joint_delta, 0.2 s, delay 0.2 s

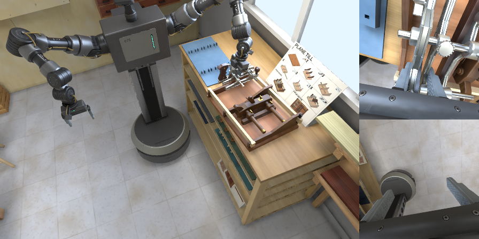R joints -28 133 17 121 -54 22 145, 421 -436 214, 0 0 -100, 0 -100 0, 110. L joints -31 135 -2 111 -31 28 -128, 436 474 169, 1 -17 -99, 100 8 -1, 30. Torso joints 763. Base. Camera 1394 -148 1216, -60 15 -79, 36 93 -9

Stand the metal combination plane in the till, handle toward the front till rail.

R501498498501500499498500 L452487512494520466497471 B500500500
